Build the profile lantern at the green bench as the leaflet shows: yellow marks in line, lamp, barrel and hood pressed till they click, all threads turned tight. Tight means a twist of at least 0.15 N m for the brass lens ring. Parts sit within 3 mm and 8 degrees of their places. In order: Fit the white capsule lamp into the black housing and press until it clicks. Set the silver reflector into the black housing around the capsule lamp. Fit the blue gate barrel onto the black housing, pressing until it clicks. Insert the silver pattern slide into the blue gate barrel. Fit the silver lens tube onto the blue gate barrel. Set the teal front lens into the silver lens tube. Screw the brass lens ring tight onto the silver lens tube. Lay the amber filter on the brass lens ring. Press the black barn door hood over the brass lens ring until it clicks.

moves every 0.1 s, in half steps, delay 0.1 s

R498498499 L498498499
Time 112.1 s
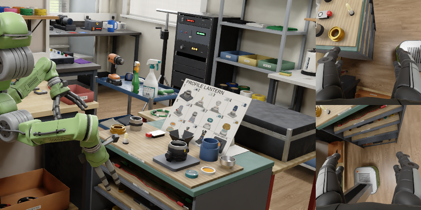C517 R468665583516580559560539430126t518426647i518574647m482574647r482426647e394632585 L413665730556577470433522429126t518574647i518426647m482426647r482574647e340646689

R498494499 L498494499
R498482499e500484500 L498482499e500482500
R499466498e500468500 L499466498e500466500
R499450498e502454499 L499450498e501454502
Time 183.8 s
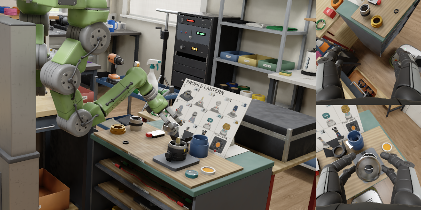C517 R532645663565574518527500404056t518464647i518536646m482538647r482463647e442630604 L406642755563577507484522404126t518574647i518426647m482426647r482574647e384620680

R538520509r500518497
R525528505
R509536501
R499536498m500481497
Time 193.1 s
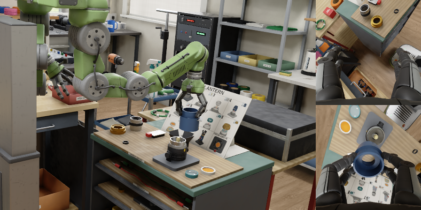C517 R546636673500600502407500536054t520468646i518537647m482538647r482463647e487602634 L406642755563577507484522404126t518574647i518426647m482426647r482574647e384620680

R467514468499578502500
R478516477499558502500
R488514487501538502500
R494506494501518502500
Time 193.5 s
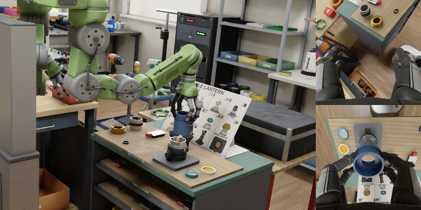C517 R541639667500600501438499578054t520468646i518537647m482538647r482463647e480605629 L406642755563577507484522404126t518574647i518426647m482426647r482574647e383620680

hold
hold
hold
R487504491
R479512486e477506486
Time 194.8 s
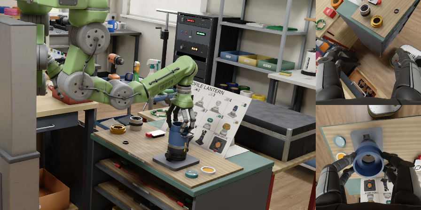C517 R537650664500600501440499580054t520468646i518537647m482538647r482463647e474609625 L407642755563577507484522404126t518574647i518426647m482426647r482574647e384620680

hold
hold
hold
R499512498
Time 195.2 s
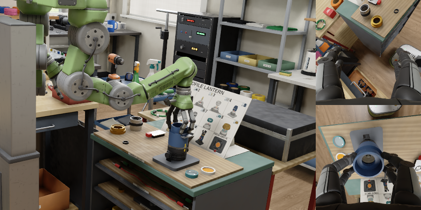C517 R537651664500600501439499580054t520468646i518537647m482538647r482463647e474610625 L406642755563577507484522404126t518574647i518426647m482426647r482574647e383620680

R499522498
R499530498
R499534498500500500500
R499542498
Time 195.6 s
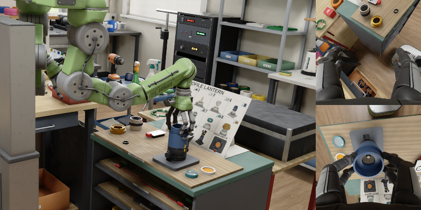C517 R537652664501600502440499580054t520468645i518538647m482538647r482463647e474611625 L406642754563577507484522404126t518574647i518426647m482426647r482574647e384620680

R501548498
hold
hold
R499528498
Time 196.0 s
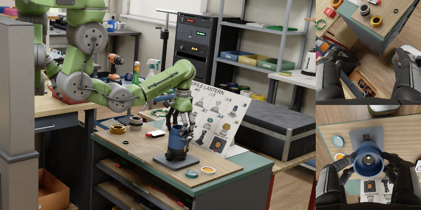C517 R537653665501600502440499580054t520468645i518538647m482538647r482463647e474612625 L405642754564577507484522404126t518574647i518426647m482426647r482574647e383620680

R499516496
R499502496
R499492496
R497490497
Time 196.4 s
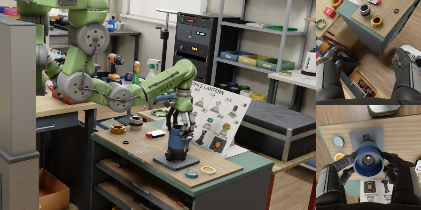C517 R537653664500600502440499580054t520468645i518538647m482538647r482463647e474612625 L407642755563577507484522404126t518574647i518426647m482426647r482574647e383621680

hold
hold
hold
R498494499
R498498499t499539482i500439465m500439465r500560466
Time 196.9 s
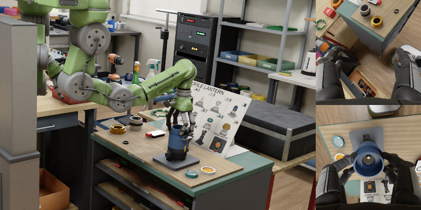C517 R537653664500600502440499580054t520468645i518538647m482538647r482463647e473612625 L407642755563577507484522404126t518574647i518426647m482426647r482574647e384620680

Rt499529490i500450478m500450478r500549479
Rt499507499i500479495m500479495r500520496
Rt499490502i500503500m500503499r500496500
R499500496t499488501i500507500m500506499r500492500
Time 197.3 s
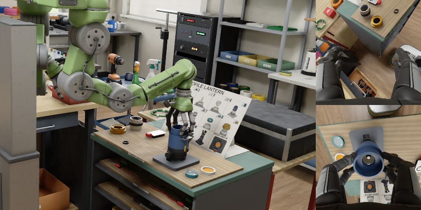C517 R537653665500600502440499580055t519467645i518538647m482538647r482463647e473612625 L406642755563577507484522404126t518574647i518426647m482426647r482574647e384620680

R499500496t499487501i500508500m500508499r500491500
Rt500493500m500506500r500493500
Rt500499500i500502500m500502500r500498500
hold
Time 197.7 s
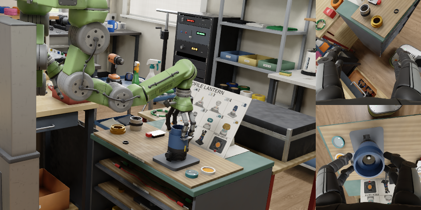C517 R537653664500600501440499580075t519454647i518545647m482545646r482455647e474612625 L406642755563577507484522404126t518574647i518426647m482426647r482574647e383620680

Rr500501500
hold
hold
R498480499
R498460499t500503500i500498500m500497500r500503500
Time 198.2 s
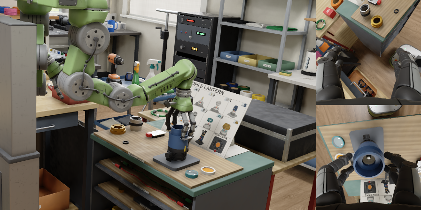C517 R537653664500600501440499580073t518456647i518545647m482544646r482456647e474612625 L406642755563577507484522404126t518574647i518426647m482426647r482574647e383620680

R496440501503500495500t500508500i500492500m500491500r500508500e496462499 Le500502500
R491432511508498491500t500512500i500488500m500488500r500512500
R476444539512498486500t500512500i500488500m500488500r500512500
R460468569516498483500t500512500i500488500m500488500r500512500
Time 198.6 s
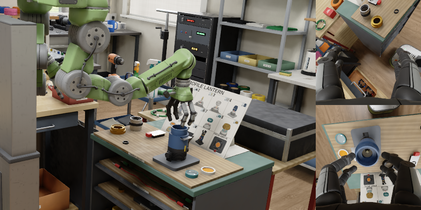C517 R536641666504600505439499579056t518465647i518537647m482536646r482464647e473606625 L406642755563577507484522404126t518574647i518426647m482426647r482574647e384620680

R452498588515498481500t500505499i500492499m500492499r500508499
R453520592517498480500t500520494i500471491m500472491r500528491
R453538592517496480500t500502500i500497500m500497500r500503500e463556503
R454546587519496480500t500511497i500484495m500485496r500515495
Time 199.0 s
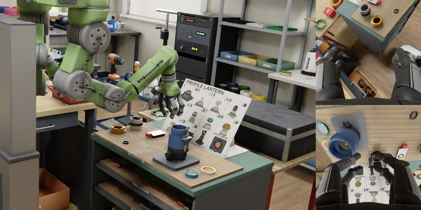C517 R526642687520597517437499578017t518482644i518515643m482514642r482485643e465616627 L406642755563577507484522404126t518574647i518426647m482426647r482574647e383621681

R453552586518498478500t500492503i500511504m500511504r500489504
R454552583518498478500t500495502i500508502
R454556583519496480500
R456558582519496480500
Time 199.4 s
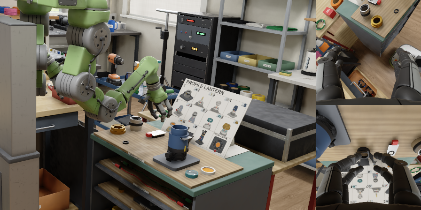C517 R517653704533590529436499577032t518475647i518524646m482524646r482476646e458625626 L406642755563577507484522404126t518574647i518426647m482426647r482574647e383621681

R458562582518498478500
R459562579518498478500
R462558572517496480500
R467550562516496483500
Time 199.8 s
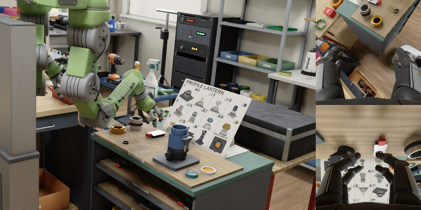C517 R509665721545580539434500575034t518475647i518525646m482525646r482475647e454631626 L406642755563577507484522404126t518574647i518426647m482426647r482574647e383621681

R476538545512498486500
R483528528507498489500
R491514513505500494500
hold
